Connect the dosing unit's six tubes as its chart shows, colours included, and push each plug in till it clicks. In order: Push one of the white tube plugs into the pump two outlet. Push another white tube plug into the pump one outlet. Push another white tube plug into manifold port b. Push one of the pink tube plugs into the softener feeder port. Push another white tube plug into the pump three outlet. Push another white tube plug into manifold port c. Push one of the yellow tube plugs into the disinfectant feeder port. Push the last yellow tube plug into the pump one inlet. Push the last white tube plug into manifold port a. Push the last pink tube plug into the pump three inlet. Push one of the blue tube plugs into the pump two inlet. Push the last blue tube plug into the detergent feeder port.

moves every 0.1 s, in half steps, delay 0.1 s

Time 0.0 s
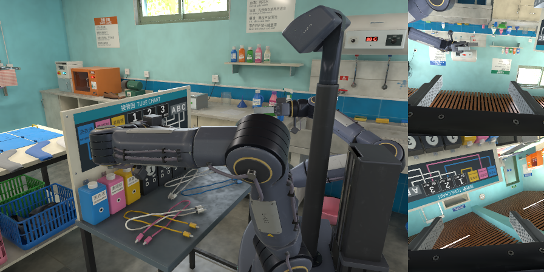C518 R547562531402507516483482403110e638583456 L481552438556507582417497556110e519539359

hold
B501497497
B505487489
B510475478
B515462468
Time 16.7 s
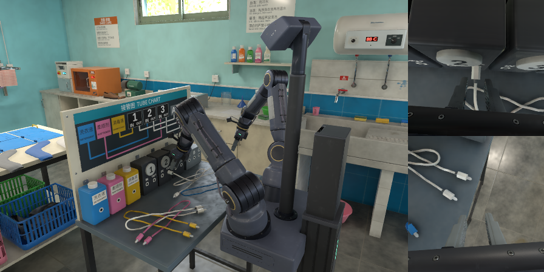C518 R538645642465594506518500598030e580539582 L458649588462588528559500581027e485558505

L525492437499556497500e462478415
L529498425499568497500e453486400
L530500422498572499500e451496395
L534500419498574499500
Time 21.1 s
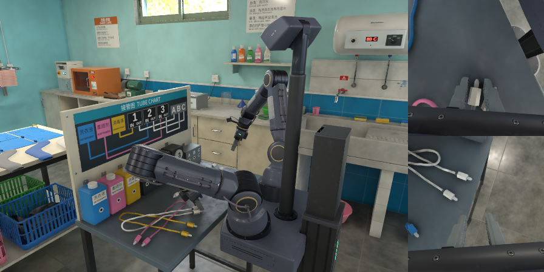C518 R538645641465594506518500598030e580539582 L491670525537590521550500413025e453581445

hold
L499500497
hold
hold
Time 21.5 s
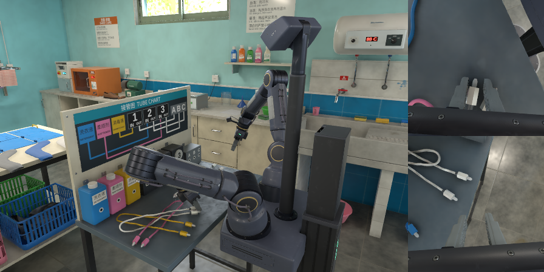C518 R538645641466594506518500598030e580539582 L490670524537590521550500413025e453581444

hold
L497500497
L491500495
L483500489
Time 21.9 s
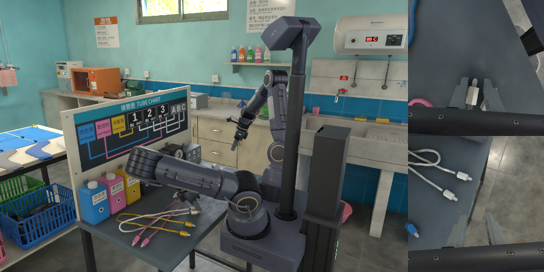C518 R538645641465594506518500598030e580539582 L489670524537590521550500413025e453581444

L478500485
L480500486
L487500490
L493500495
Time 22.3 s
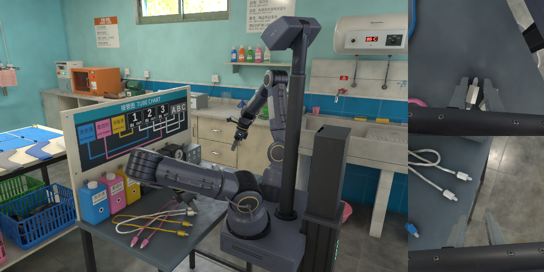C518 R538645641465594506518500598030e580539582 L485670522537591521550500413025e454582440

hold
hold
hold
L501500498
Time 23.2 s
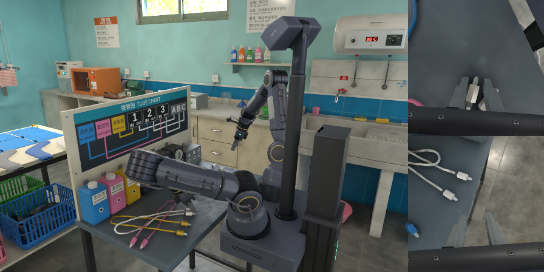C518 R538645641465594506518500598030e580539582 L484670521537590521550500413025e454582439

L485500490
L490500492
hold
hold
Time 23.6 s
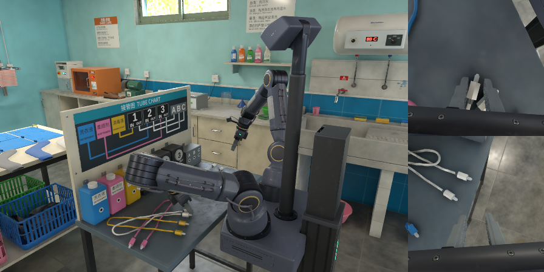C518 R538645641465594506518500598030e580539582 L481670519537590521550500413025e454583436

hold
L499500497
L495500496
L488500493
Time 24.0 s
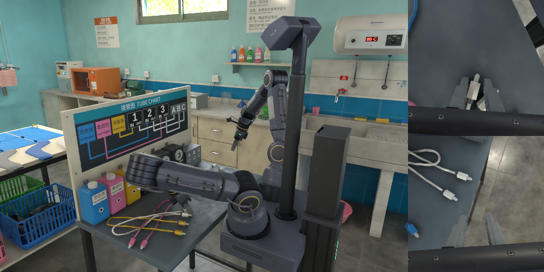C518 R538645641466594506518500598030e580539582 L481670519537590521550500413025e454583436

L485500490
L487500490
L492500493500500500475
hold
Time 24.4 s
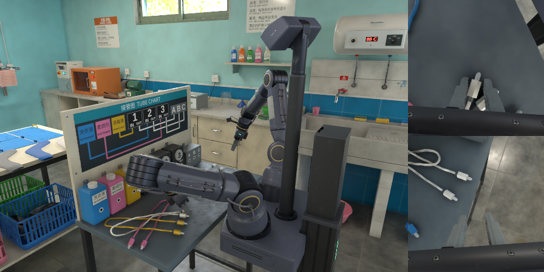C518 R538645641466594506518500598030e580539582 L478670518537590521550500413025e455583434

hold
hold
hold
hold
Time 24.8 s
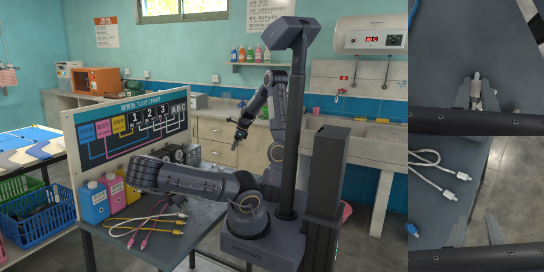C518 R538645641466594506518500598030e580539582 L477670517537590521550500413015e455583434

hold
L503492499
L503476499
L502446501
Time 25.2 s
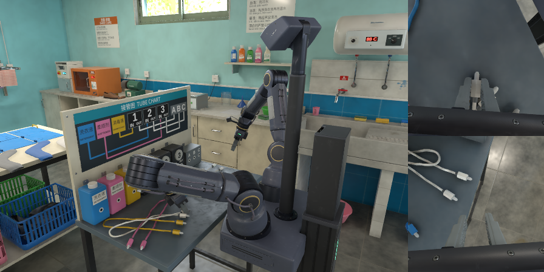C518 R538645641466594506518500598030e580539582 L477670517537590521550500413015e455583434

L499420502500498500500
L494410510500488500500
L488420521500474500500
L479448537500454500500
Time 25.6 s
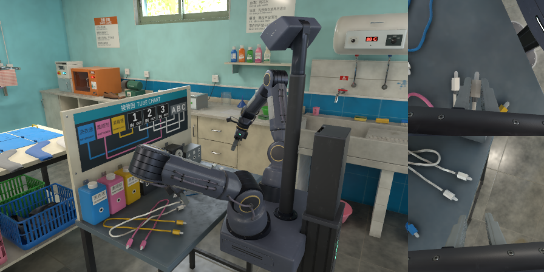C518 R538645641465594506518500598030e580539582 L477656518536591522553500415015e460575432

L472476551500440500500e514468518
L464492559500432500500e509472531
L459498561499428502500e512464541
L460498559499426502500e516456551
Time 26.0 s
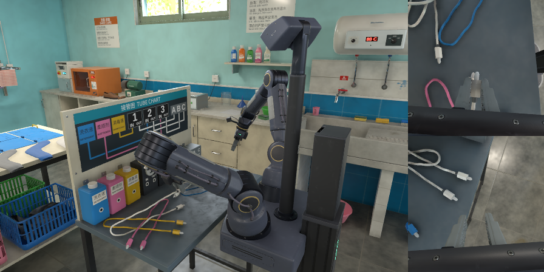C518 R538645641466594506518500598030e580539582 L471649528525591534581499441015e464567436

L462498558499426502500e518456559
L460498558499426502500e521456568
L460498558499424502500
L459498555499426502500
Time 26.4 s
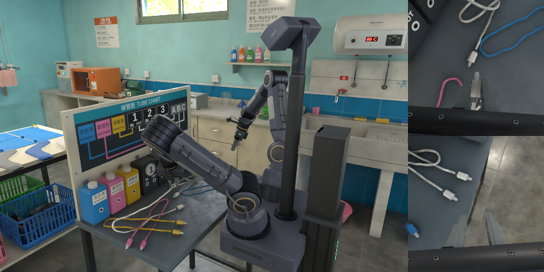C518 R538645641466594506518500598030e580539582 L462649541504591541600500490015e467558448

L459498555500426500500
L460498553500426500500
L460500553500424500500
L463506550499428502500e518500593
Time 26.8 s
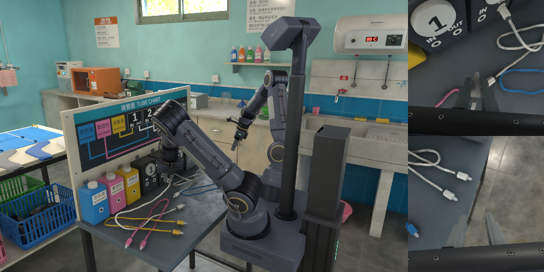C518 R538645641466594506518500598030e580539582 L454649552484591537591499542015e472552466

L467514545497434501500
L474532535498444499500
L481544522500460500500
L490540509500480500500
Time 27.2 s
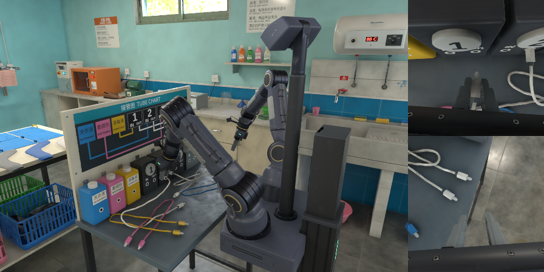C518 R538645641466594506518500598030e580539582 L447652562469592525562500578015e475554484

L497526503500492500500
hold
hold
L503500497
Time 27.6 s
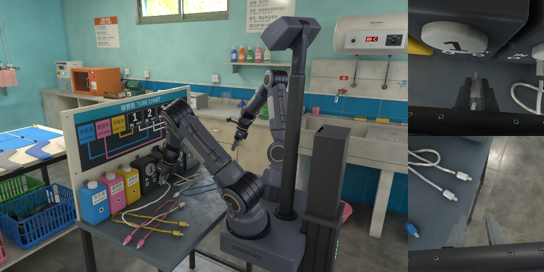C518 R538645641465594506518500598030e580539582 L445658564467592522555500584015e475556490

hold
hold
L501498498
L501498498501498503500
L498500499503498508500
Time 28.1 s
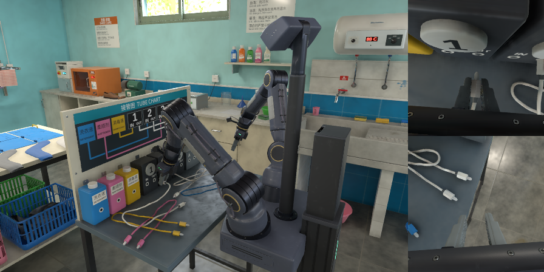C518 R538645641465594506518500598030e580539582 L445658564467592522555500584015e475556490

L495500502509498514500
L490502503516498525500
L486500508518498526500
L482500512514498520500
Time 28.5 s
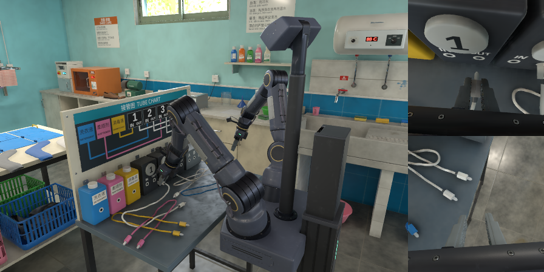C518 R538645641466594506518500598030e580539582 L444659564455585528554501584015e480554493

L472500517508498512500
L467500519
L470496516
L479498511
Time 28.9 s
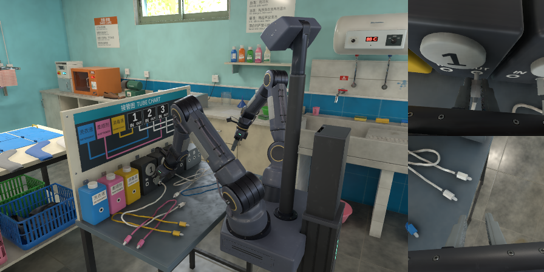C518 R538645641465594506518500598030e580539582 L438659568449580532553500585015e482555498

L481498510
hold
L490498505
L496498500
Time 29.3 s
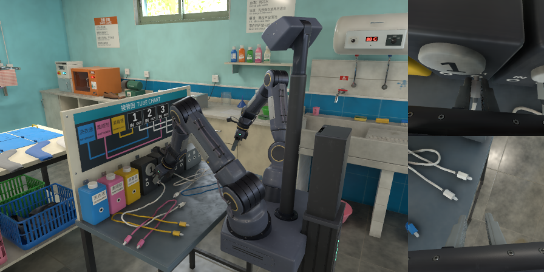C518 R539645641465594506518500598030e580539582 L437659569450581531553500585015e481556498

L499498497
L501498498
hold
hold
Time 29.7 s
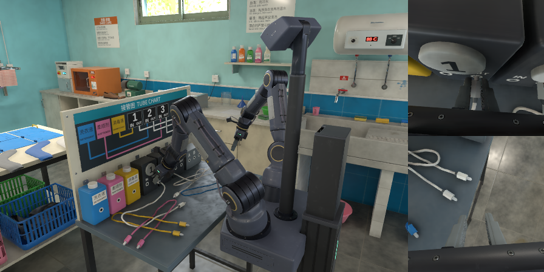C518 R538645642466594506518500598030e580539582 L437659569449580531553500585015e482555498

hold
L498498499
L496498500
L492498503
L490498505502502501500
L486500508
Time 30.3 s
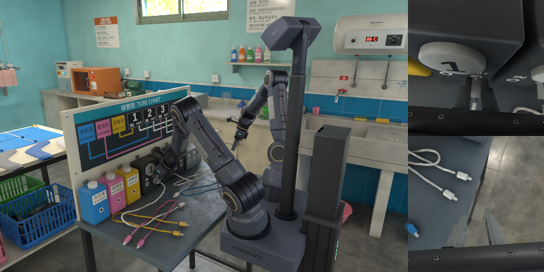C518 R538645641465594506518500598030e580539582 L437659569449580531553500585015e481555498

L484500509
hold
hold
hold
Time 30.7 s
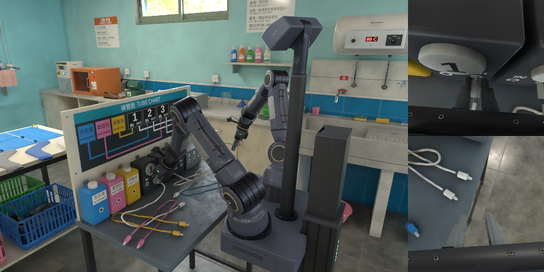C518 R539645641465594506518500598030e580539582 L437659569450581532554500584015e481556498

L492500503
L498500499
L501500498
hold
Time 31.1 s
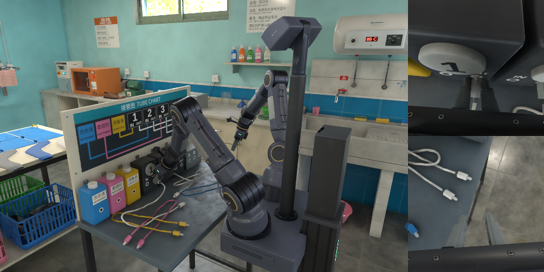C518 R538645641465594506518500598030e580539582 L437659569450580532554500584015e481555498

hold
hold
L498500499500500500500
L495500502499500497500
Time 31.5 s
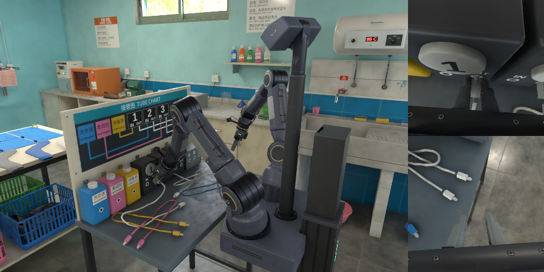C518 R538645642465594506518500598030e580539582 L437659569450580532554500584015e481555498

L492500503497500497500
L489502506498500495500
L484504509
L481504510499500497500
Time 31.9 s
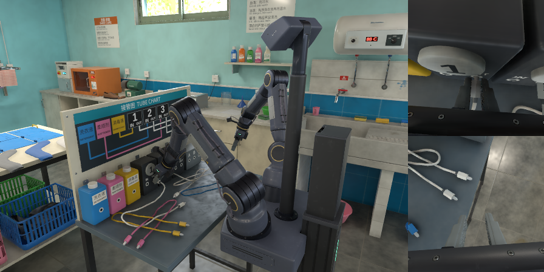C518 R539645641465594506518500598030e580539582 L437659569452582530554500584015e480556497

L481504510
hold
L484506507
L493506502
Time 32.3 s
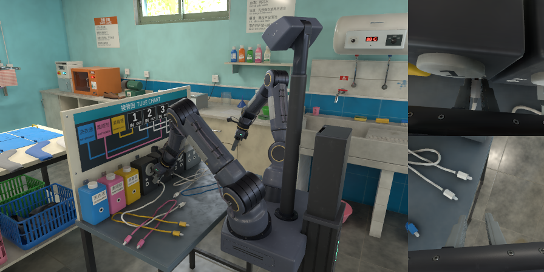C518 R539645641465594506518500598030e580539582 L437659569454584529554500584015e478557496

L501506498
L503504497
L503504497
hold
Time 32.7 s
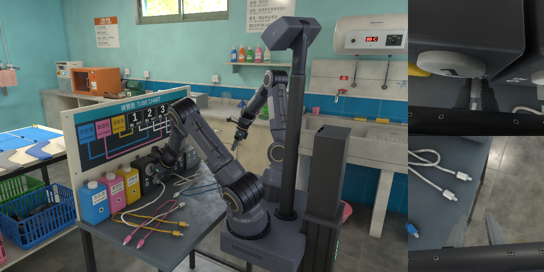C518 R538645642466594506518500598030e580539582 L437659569453583530554500584015e479556497

hold
hold
L501504498
L498504499
L493504502
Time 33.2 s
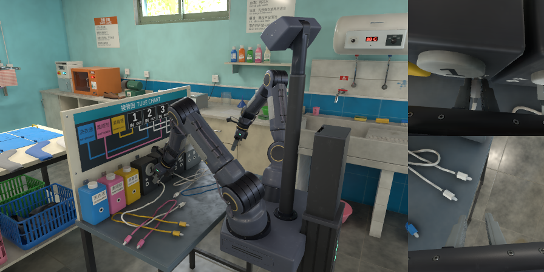C518 R538645641465594506518500598030e580539582 L437659569453583530554500584015e479556497

L489504506
L484504509502502501500
L481504510503502503500
L479504511
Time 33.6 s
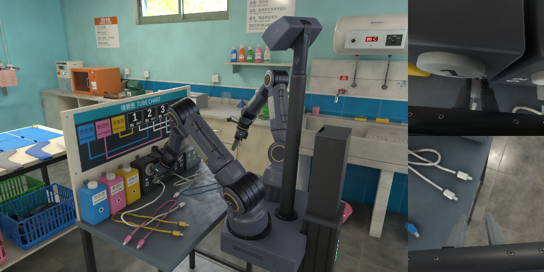C518 R539645641465594506518500598030e580539582 L437659569453583530554500584015e479557497

hold
L484504509
L492504503
L501504498
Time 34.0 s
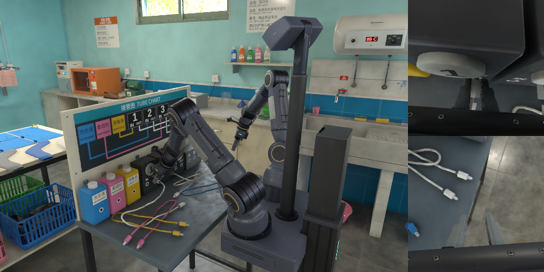C518 R539645641465594506518500598030e580539582 L437659569453583530554500584015e479557497

L503504497
L503504497
hold
hold
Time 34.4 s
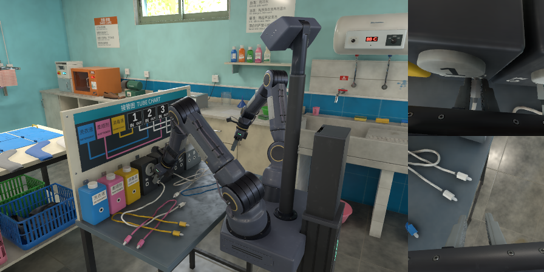C518 R538645642466594506518500598030e580539582 L437659569452582531554500584015e480556497

L503504497500500500510
L503504497500500500508
hold
hold
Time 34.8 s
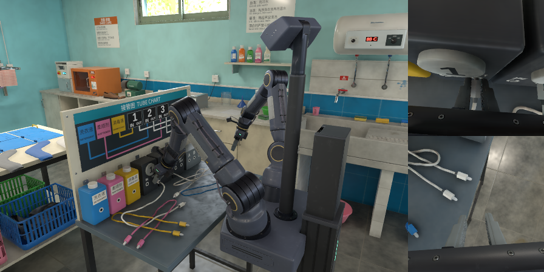C518 R538645642465594506518500598030e580539582 L437659569452582531554500584015e480556497

hold
hold
L501498496499500497500
L504498495
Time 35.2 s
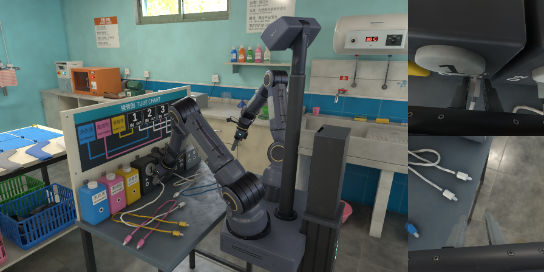C518 R538645641465594506518500598030e580539582 L437660569452582531554500584023e480556497

L507496494497500492500
L513494490492500488500
L511494489491500486500
L512496492494500489500
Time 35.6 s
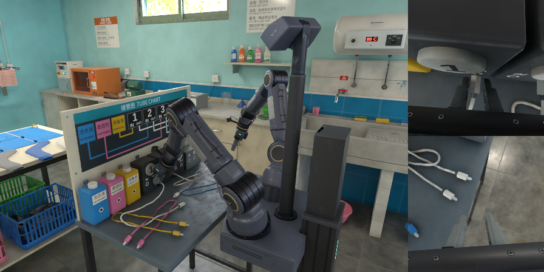C518 R538645641465594506518500598030e580539582 L439659568457586527554500584023e478556495

hold
L503498497499500497500
hold
L501500496500500500478
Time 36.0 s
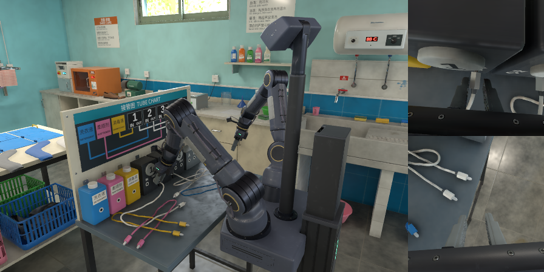C518 R538645641465594506518500598030e580539582 L440659567461589525554500584023e476557493

hold
L501498498
hold
hold
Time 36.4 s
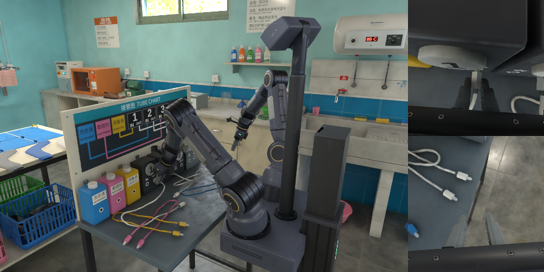C518 R538645641465594506518500598030e580539582 L440659567461589525554500584015e476557493

hold
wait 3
L497498501
L492498505
L486498509
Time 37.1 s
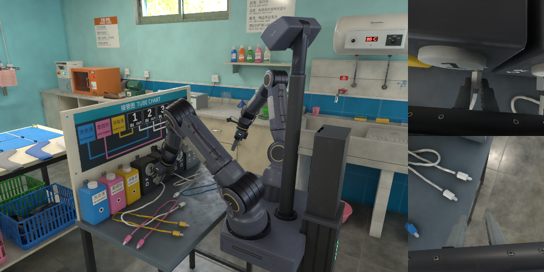C518 R538645641465594506518500598030e580539582 L440659567461589525554500584015e476557493

L480500514
L475500514
L480500512
hold
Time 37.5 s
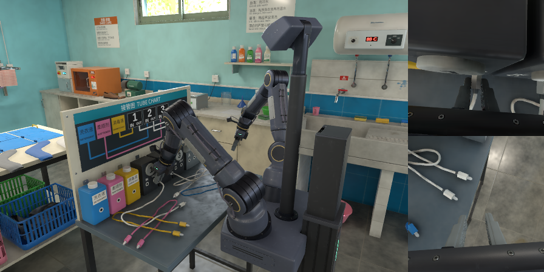C518 R539645641465594506518500598030e580539582 L439659568462589524554500584015e475558494

L478500513
L480500512
L486500509
L492500505
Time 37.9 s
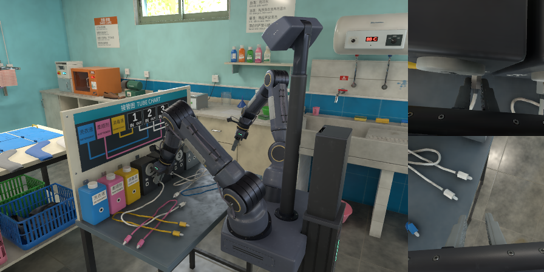C518 R539645641465594506518500598030e580539582 L439659568462590524554501584015e475559494

L497500501e501498498
L503500497
hold
hold
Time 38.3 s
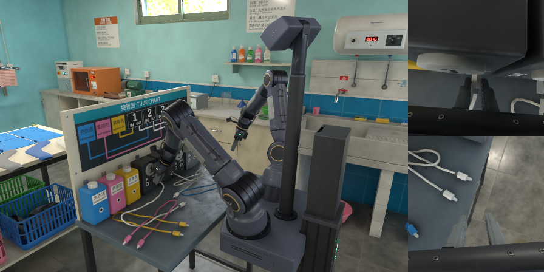C518 R538645642466594506518500598030e580539582 L439659568461589525554500584015e475558493

hold
R500498496500504500500 L503500497500500500512
R495498496500510500500 L503498497
R484498496499526502500 L506490496
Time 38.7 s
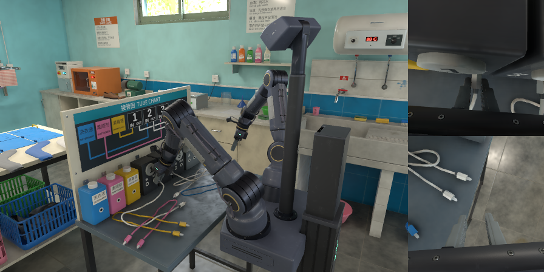C518 R538645641466594507520500598030e580539582 L439659568461588525554500584015e475558493

R474500494501542503500e481494484 L509476493
R465502491501556503500e469492475 L513452488
R461500489501566503500e456492470 L517434479502500501504
R461500489501570503500 L513436462500504500500
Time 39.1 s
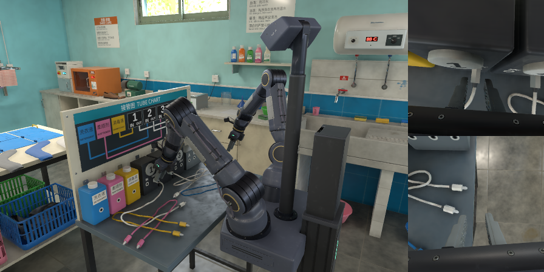C518 R532645641468593517549501587030e577537579 L441652566461588525554500584031e477555490

R463502490504570501500 L504456441499506497500
R462502492504568501500 L487480411499508497500
R461502489504570501500 L478492384499512497500
R463500490504570501500 L474500368497514497500
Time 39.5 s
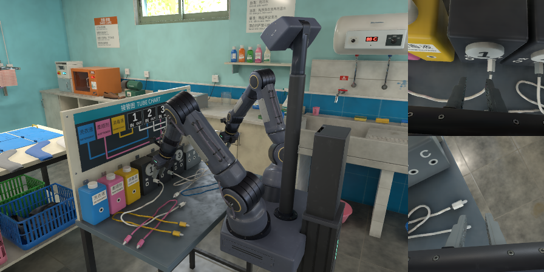C518 R524646639480592532585500553030e562537570 L441645552463589527558500581031e479548477

R466500489504570501500 L475500366495516496500
R466500489504570501500e370562415 L474500363495516496500
R466502487504570501500e377578418 L474500363497514497500
R466502487502570501500 L473500365497514497500
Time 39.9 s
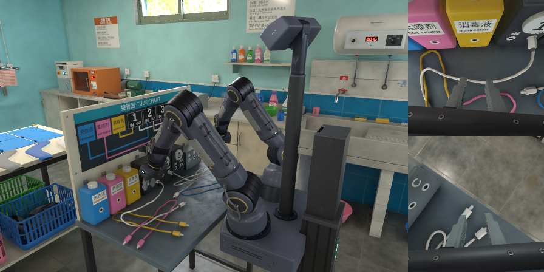C518 R517646637498591541600500505030e536545553 L435645524468590528567500574031e483544455

R466504487503568499500 L475500366495516496500
R468506488503568499500 L474500363495516496500
R471512487503562499500 L473500365495516496500
R476524489502552501500 L475500361495516496500
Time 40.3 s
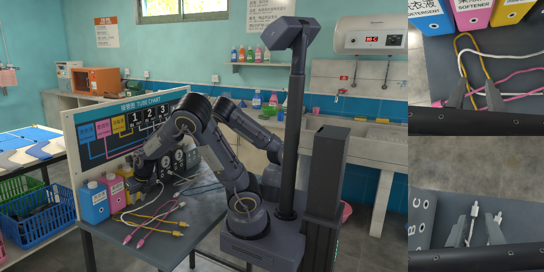C518 R510647634518590538591500458030e517563541 L430645497474592530574500567031e490543438

R486534492502536501500 L477500367496516499500
R495530496500520500500 L478500380496514499500e515510461
R498520499 L480498398496512499500
L488498431496508499500
